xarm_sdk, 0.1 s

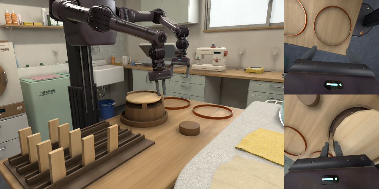R 510 21 136, 11 2 -99, -77 -63 -9, 19. L 450 357 171, 0 -21 -98, -100 -4 0, 100. Base. Camera 1020 -853 401, -57 78 -26, 81 58 -3
right.set_servo_cartesian([510.4, 21.3, 136.3, -174.6, -3.2, -50.7])
right.set_gripper_position(148)
left.set_servo_cartesian([449.6, 357.4, 171.2, 179.8, -12.3, -87.6])
left.set_gripper_position(776)
base.move(0.0, 0.0, 0.0)

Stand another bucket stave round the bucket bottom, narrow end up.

right.set_servo_cartesian([509.6, 18.8, 149.3, -174.7, -3.2, -50.2])
left.set_servo_cartesian([449.9, 357.4, 171.0, 179.7, -12.2, -87.6])
